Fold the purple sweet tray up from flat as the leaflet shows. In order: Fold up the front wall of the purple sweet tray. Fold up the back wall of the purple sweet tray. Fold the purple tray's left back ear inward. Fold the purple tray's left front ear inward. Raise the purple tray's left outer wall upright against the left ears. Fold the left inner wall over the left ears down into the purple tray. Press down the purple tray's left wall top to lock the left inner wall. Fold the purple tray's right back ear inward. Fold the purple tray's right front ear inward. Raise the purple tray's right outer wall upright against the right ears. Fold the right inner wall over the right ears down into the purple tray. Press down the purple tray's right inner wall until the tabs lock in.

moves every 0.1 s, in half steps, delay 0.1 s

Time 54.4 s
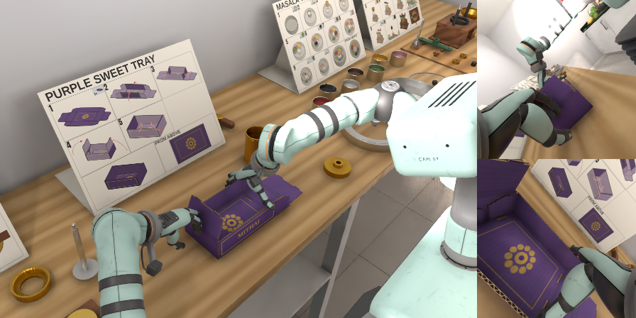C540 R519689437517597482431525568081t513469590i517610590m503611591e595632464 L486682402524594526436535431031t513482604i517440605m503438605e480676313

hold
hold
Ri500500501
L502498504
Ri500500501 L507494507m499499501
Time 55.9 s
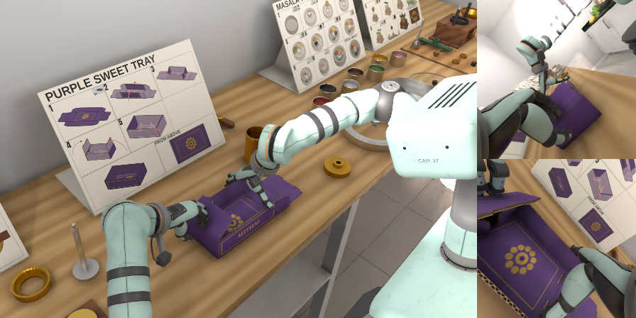C540 R519689437517597482431525568081t512469589i517610590m503611591e595633464 L490680406524593527437536431024t513483604i517447603m504445603e481676317

Rt505513509 L527512523i501482504m500483504e512514521
L529512527i501482504m500484504
L527514527i501479504
Rt510512509 L518518522494502503500i501477503m499483504
Rt511512509i502498502 L512524519491502507500i501476503m499483504
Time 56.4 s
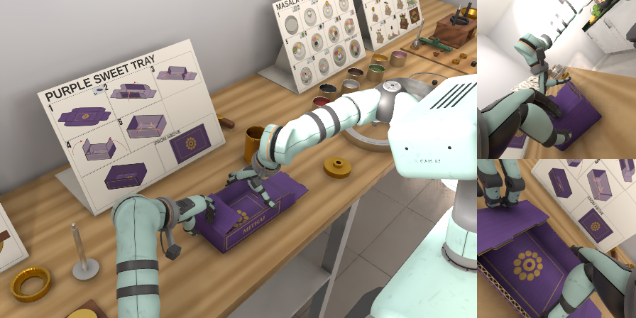C540 R520689437517597483431524568081t508469589i517610589m503611591e595633464 L494680410524593526437536431026t513483604i517447603m504442604e482677321

Rt512512509 L512532517485500514500i502474502m499483504
Rt513512508 L512542517480500518500i502472502m499482504
Rt513512508 L512554517476500521500i502471502
R499502508498500500500 L499502508500500500500t500499500i502470502m498481505
Li502468503m498481506
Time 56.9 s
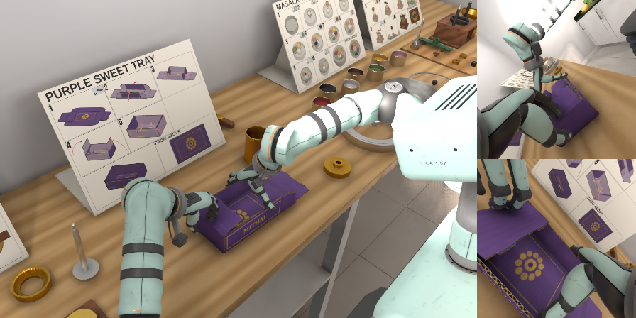C540 R520689437517597482430524568081t515469590i518611589m503611591e595633464 L494680410514598517434522428027t513482604i518445603m504440604e480671325

Rt506511507 Li501484500
Rt502511507 Li499511500m500497501
Rt501511507 Li498520500m500502501
Rt500510507 L502500496498500500500i499518499m501507500
Rt499509506 Lm501510499
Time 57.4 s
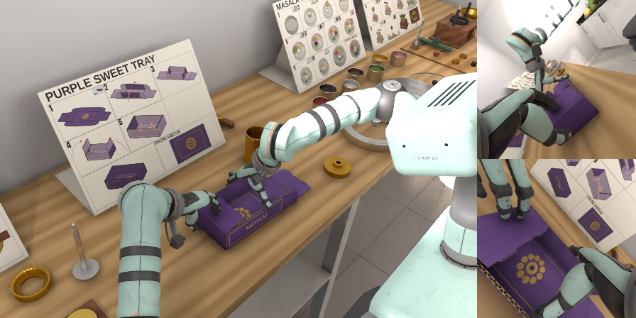C540 R520688438517597481430525567081t519471590i519609591m503611591e596632464 L494680412518596520435527429041t512482604i518433606m502423608e480673323

Rt498509506i499500500 Lm501512499
Rt497508505 L502504500m501512498
Lm501511498
Rt497507505 Lm501509498
Rt498507504i500500499 Lm501507498
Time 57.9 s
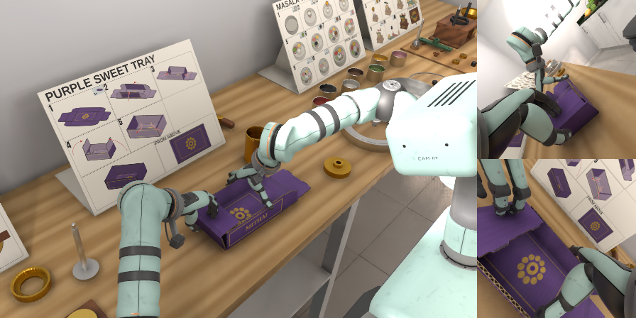C540 R520688437517597481431525568081t516471590i518609590m503611591e595632464 L494680412518596520435527429030t513481604i518439605m503438606e480673323

Rt497506504
hold
Rt497506504 Lm501500500
Rt497505504
R502506502i500500501 Lt500501500m500498501
R502510502t497505503 L500502500504504496500i500500501m500497501
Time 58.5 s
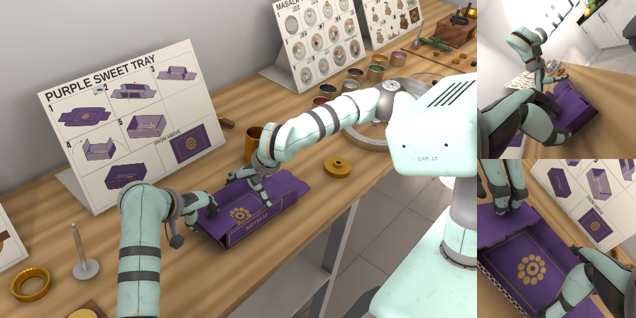C540 R520688437517597481431525568081t515470590i518610589m503611591e595632464 L494680411518596520435527429028t513481604i518439605m504443604e480673323

R502512502t497505503i500500501 L498502500509508491500
R504514500504500502500 L502504502511506489500m499496501
R506516497 L504506504511502489500
R506514497504498502500i500498502 L509506507
L511504511m500498500
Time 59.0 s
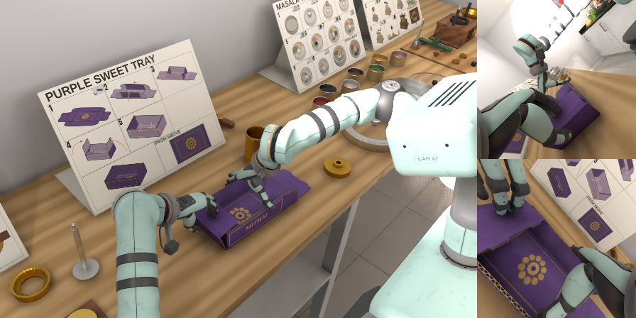C540 R520689437516597482431524568081t514468588i517612588m503611591e595632464 L494680412526593526434537434030t513482604i518439606m504440605e482676323

Ri501497503 L513504513i500500499
L514502515500500498500
Rt497506505i501497502 L514500515m500499501
Ri501497502 L513500513
Ri501497502 L513502511498500502500m500500501
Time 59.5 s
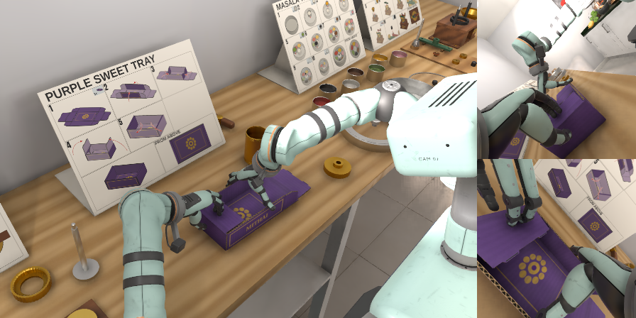C540 R520689437516597483431524568081t514468588i517611590m503611591e595632464 L497681415528592527435539435031t513482604i518439605m504438605e483677325

Rt496507505 L511502509
L507502505498500502500m500501500
Rt497507506
L502500502
Rt498507506
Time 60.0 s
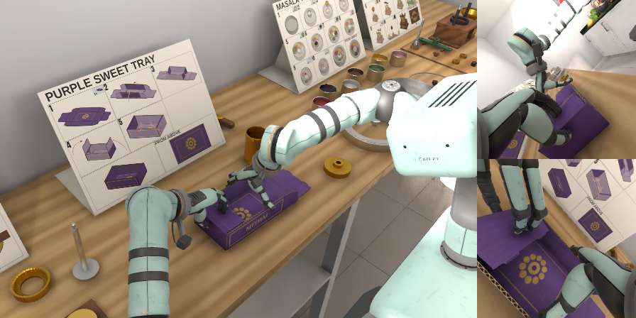C540 R520689437516597483431524568081t513469589i518610590m503611591e595632464 L499682417526593526435537434032t512484604i518439605m503438606e484677327

Ri501499501 Lm500501500
L502504502494500505500t501498500
L502510504491500509500
L502516504487500513500m500501500
Rt498507505 L502520504482500518500t501497500
L504522504480500518500t500497500
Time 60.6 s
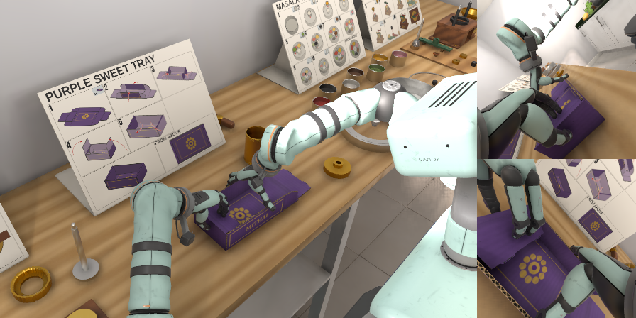C540 R520689437516597483431524568081t514469589i518610590m503611591e595632464 L499684417519597518432526432032t513483604i518439605m503439605e483675328

Ri501499500 L502522504480500518500
L502522502482500518500
Rt498507506 L500522502486500516500m500501500
L500512500491500509500
L500502500496500504500t500499500i500500501
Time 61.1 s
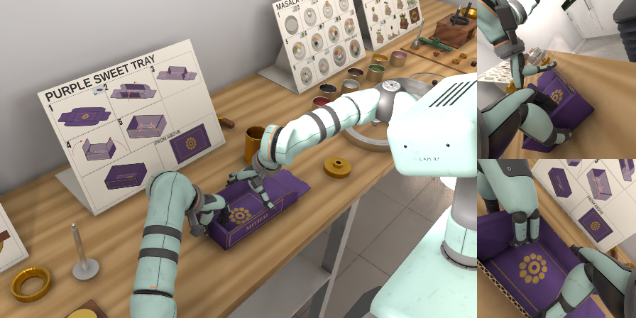C540 R520689437517597482431524568081t514469589i518609589m503611591e595632464 L499690417503600503429504429030t513481605i518439605m503439605e481670332

Rt498507505
Lm500501499
Lt500497500i500501500m500501500
Ri500500501 L500500500496500502500t500495500
L500500498494500505500t500495499i500506499m500502500
L498500496t501484495i499514496m500506498
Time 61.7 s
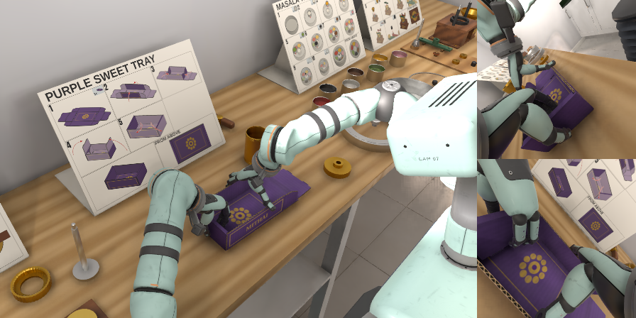C540 R520689437517597482431524568081t514468588i518610589m503611591e595632464 L499691417501600501429501429029t513480605i518439606m503439605e481669333

Rt499507506 L497500494t503474490i499520494m500510497
R504514502 L497498494t503473489i499519493m500510496
L496496496t503474489i499519493m500509497e504504502
hold
L500494498504500498500t503478490i500516494m501507498
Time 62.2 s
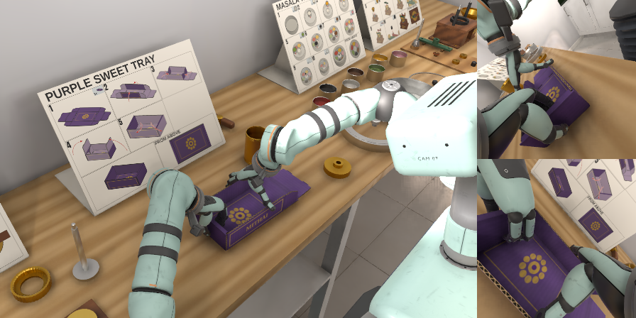C540 R520689437517597482431524568081t515468589i518611589m503611591e595632464 L498691415500600499429499429011t513471602i517448604m503446603e481669332

Rt499508506i500498502 L502494498507500493500t503480491i500513496
L500492498511500489500t503480491i500514495
L498492498514500484500t503479490i500515494m500505499
L498494496516500484500t503478489i501516493m500506498
L498494496515500486500t503478490i500517493m500507498
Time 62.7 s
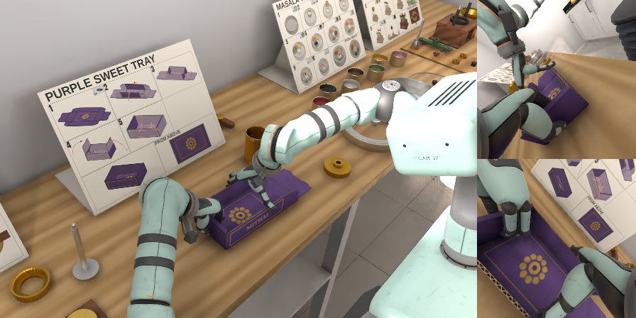C540 R520689437517597482431524568081t514469589i518610590m503611591e595632464 L497691415508599507430511430004t513467602i517451604m504449603e482673329

L498492496513500489500m500508497
Rt499508506i500498501 L498492496507500493500
L500494498
Lm500509495
hold
L500494500t501481491i496516493
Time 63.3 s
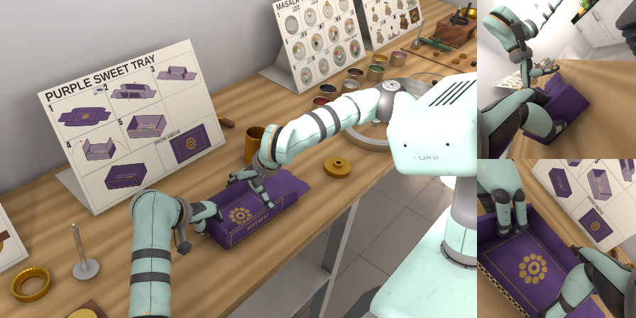C540 R520689437517597482430524568081t514469589i518609590m503611591e595632464 L497691414516597516432523431004t514466603i521451605m504449604e483677326

Ri499500500 L500496500494500505500t501484493i496514494m500508496
L502498500489500511500t500486494i497513494m500507496
L502500502484500516500t501488495i499512495m500507497
R502514502t499508506 L500504502482500518500t501489496i500511496m500506497
L500506502484500516500
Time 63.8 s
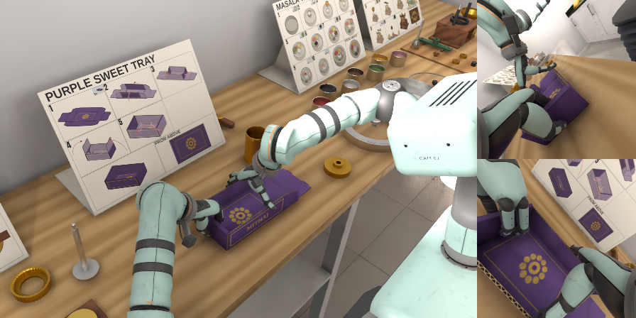C540 R520689437517597482431524568081t514469589i518610590m503611591e595632464 L497691415508599507430511430004t513467603i517451605m503450604e482673328

L500508502485500514500t501490496i500510496
L500508502489500509500i499509497
L498508500495500507500t501490496
Rt500508506
Ri499500500 L498508498498500500500i500508497m500504498
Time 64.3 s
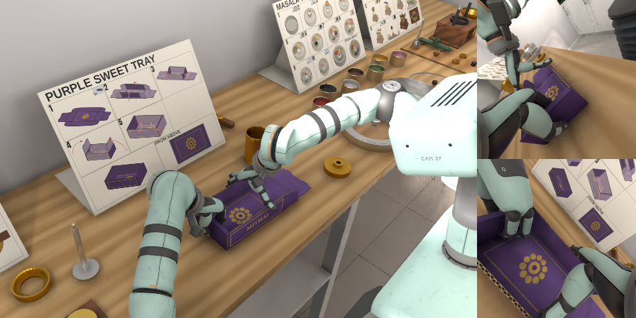C540 R520689437517597482431524568081t514469589i518610590m503611591e595632464 L497691415498600499429498429005t513468603i517451605m503451603e481669332

Lt501490497
hold
hold
R498514498 L494506497
R493514495 L489504491
R489514489i500499501 L482504484
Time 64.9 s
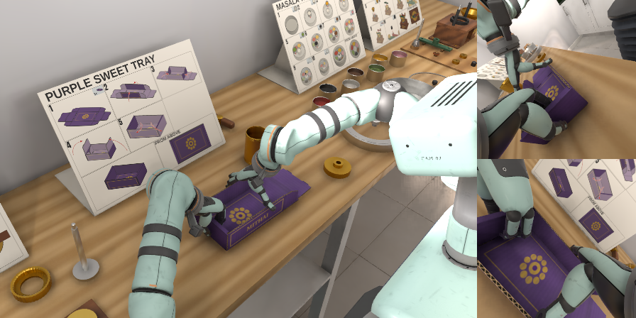C540 R520689437517597482431525568081t513469588i517610589m503611591e595632464 L497691415499600499429498429005t513467603i518450605m503450603e481668332

R480514482t501508506 L476504478t500492497m501506497
R475514474 L469504471
R471514471 L464504467
R471514471t502508506i500498501 L464504467
R473514473 L465504469
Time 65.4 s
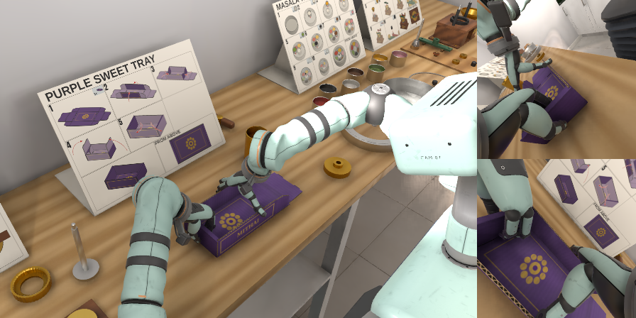C540 R514689431517597482430525567081t513469588i518611589m503611591e588633460 L491691409499600499429498429005t513467603i518450605m504449603e479668327

R475514474 L467504471
R480514478t502508506i500499501 L473504475
R486514485 L480504480e499504490
R491514491i500499502 L485504488t500493498e502506496
L489504493
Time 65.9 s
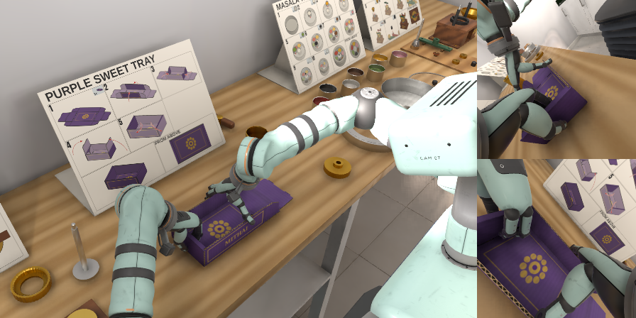C540 R508689426517597482430525567081t514468588i518610589m503611591e581633456 L485691403499600499429498429005t513467603i518450605m504449603e477668321

R500514498i499498502 L493504495
Rt502509507
hold
Lt499495498i499507498m500505498
Ri499498501 L497502494506496495500t500498499i500503499m500502499
L501500492511494489500t500501500i500499500m500499500
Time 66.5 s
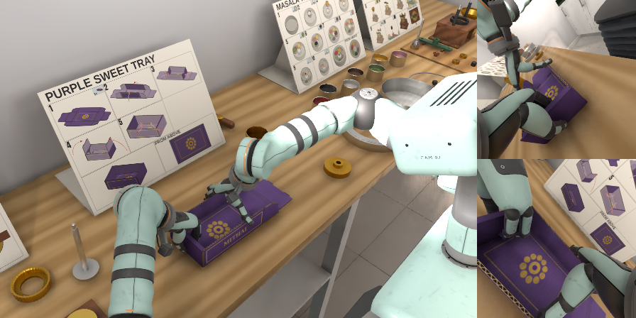C540 R507689425517597482430524567081t515469589i518610590m503611591e580633456 L485691403499600499429499429005t513467603i518449605m504449603e477668321

L501494494509496491500t500501500m500499500
Ri499499501 L504486498t501502500i500498500m500499500
Rt502509506 L504468500t501503500i500498500m500498500
L502452500
L498448498t500501500m500500499
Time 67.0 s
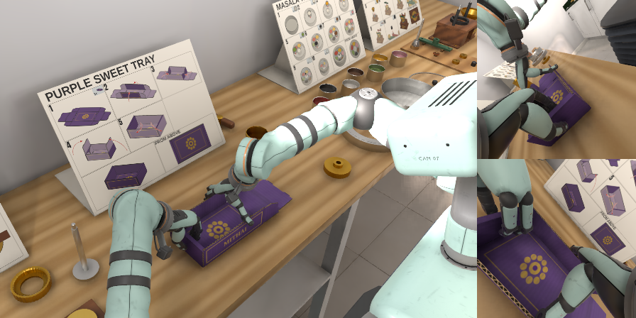C540 R507689425517597482430524567081t514469588i517610590m503611591e581633456 L485686402504600505432506427011t514470603i518446605m504446603e477668318

Ri500499501 L496452496t499504501m500500501
Rt503509507 L493470495t499505501i500499500
L493490493t499505501m500500502
L493504495m500500501
Ri501498501 L498512496t500502500
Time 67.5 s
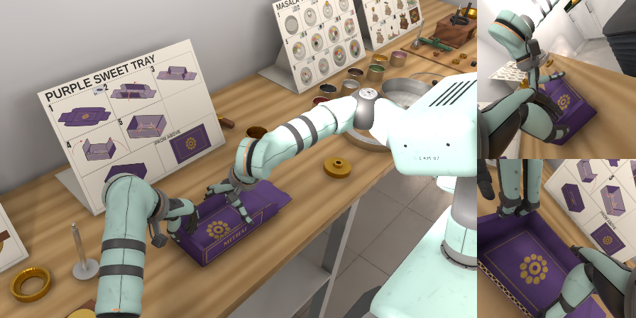C540 R507689425517597482430524567081t514469588i517610590m503611591e581633456 L484678401504600505431506427017t513475604i518445605m504445605e474662318

L500514500m500499500
L500516500
L500520498m500498502
Ri500500501 L498520498m500497503
L498520498
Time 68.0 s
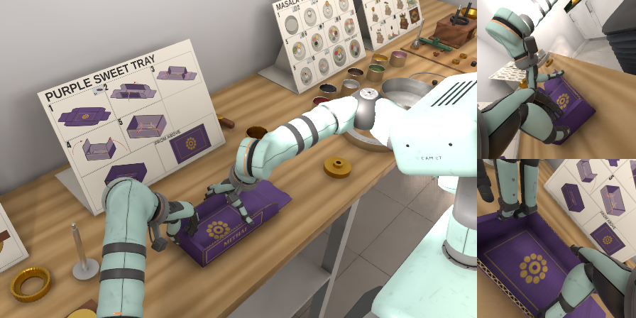C540 R508689425517597482430524567081t515469589i519609590m503611591e581633456 L484680401504600506431507428018t513476604i518445605m504447602e475664317

Ri499499501 L498522498m500496504
Lm500496505
Lm499495505
Ri498499501 Lm499494506
Rt501509506 Lm499493507
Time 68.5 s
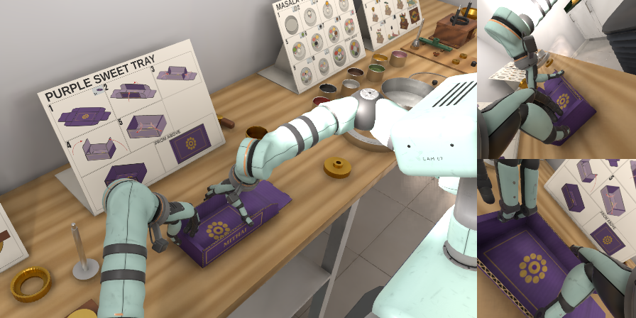C540 R508689425517597482430524567081t516469589i519610590m503611591e580633456 L484680401504600506431507428017t513476604i518445605m504449601e475664317

L496518498m500492507
Lm500491508
L496520498m500489508
Ri499498501 L498500500500500500500m499488508
Lm499487507
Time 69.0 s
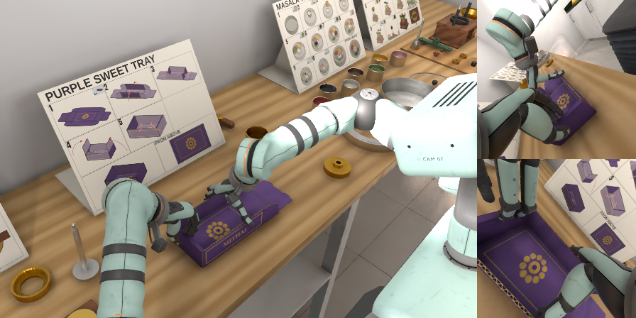C540 R508689425517597482430524567081t516468588i518611589m503611591e580633456 L484679401504600506431508428017t513476604i518445605m504448604e475664317

Ri499498501 Lm499488505
Lm500502498
Rt501510507 Lm501506497
Lm501507496
Lm500505497
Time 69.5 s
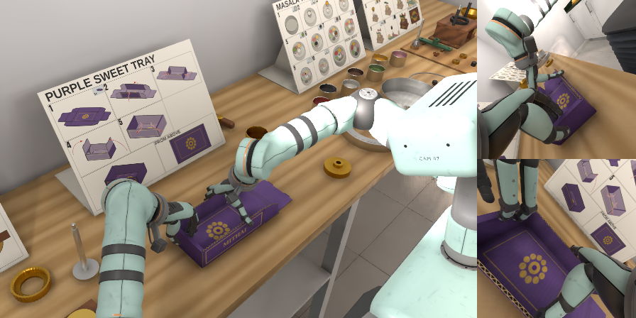C540 R507689425517597482430525567081t516468588i517609590m503611591e580633456 L484680401504600506431508428021t513476604i518444605m503441608e475664317

Rt502510508 Lt500501500i500499500m500502498
R502506502i500501500 Lt500507500i500493500m500494499
R502494502 Lt500512500i499486499m500487499
R502478502t500510507 Lt500516500i500484499m500484499
R504460504 Lt500518500i500483500m500483500
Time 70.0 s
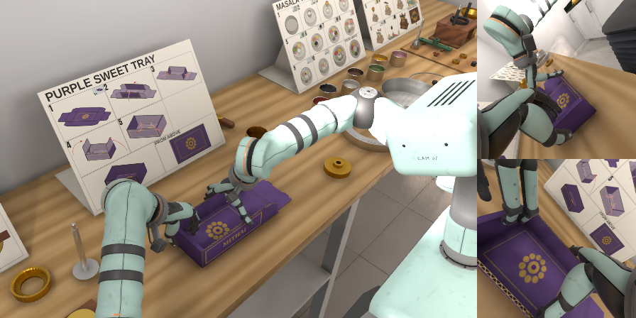C540 R507688425517597483430524568081t516472592i517610590m503611591e581632456 L483680401505600506431508428037t513484604i518435605m503435605e475664317

R511452507t498501501i501500500 L504490498498500500500t500515500i500487500m500487500
R519452510t497494496 L504478496496500500500
R524464516t497492494 L508474501496496500500i500497500
R522476522t498493495 L515474509498488502500
R520486520 L520484516498482504500
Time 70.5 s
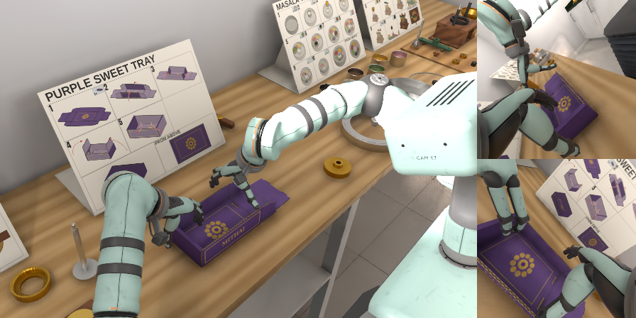C540 R511677428516597484430522568081t513471591i518610590m503611591e585625458 L484676401504600504433506426070t513502604i518419605m503420605e474661317

R518492514 L522492518498478504500
R511496509 L524498518500476504500
L524500520500476504500
L524500520498476504500
L524500520498476504500
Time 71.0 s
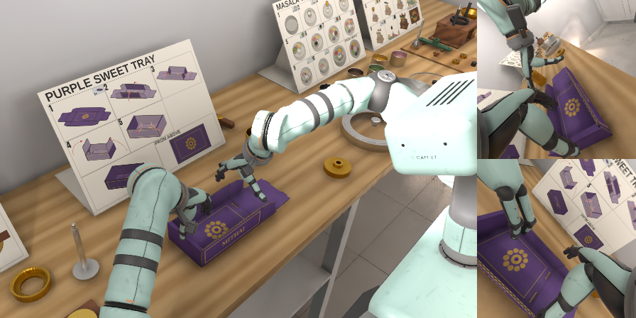C540 R514676431516597484430522568081t513469589i518610590m503611591e589624460 L490675406499600503451502413070t513502604i518419605m503420605e474660319

L524500520498476504500
L522500518500476504500
L520510516500480504500
L520522514498484502500
L513538509
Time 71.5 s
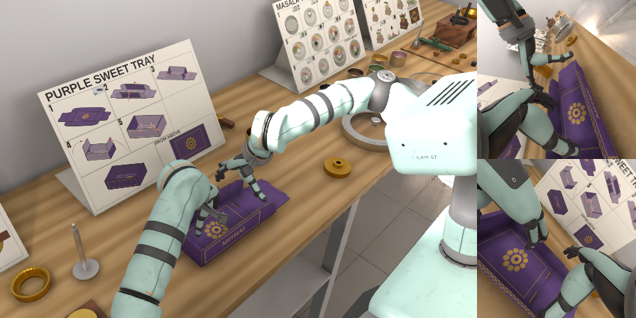C540 R514676431516597484430522568081t513469589i518610590m503611591e588624460 L495677412495600501470499404070t513502604i518419605m503420605e474659323

L506556501500498500500e516546496
L502558498e519550492
L500550498
L502538498
L504526498
